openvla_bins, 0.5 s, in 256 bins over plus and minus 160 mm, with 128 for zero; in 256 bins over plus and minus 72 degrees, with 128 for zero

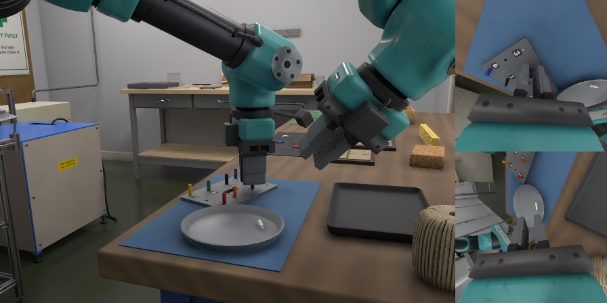R 112 -2 502, -59 65 47, 80 55 24, 14. L 43 42 683, 2 98 22, 17 21 -96, 12. Camera 224, -2 -98 -22

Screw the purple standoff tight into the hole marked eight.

128 128 128 128 128 128 37 128 128 128 126 29 106 33
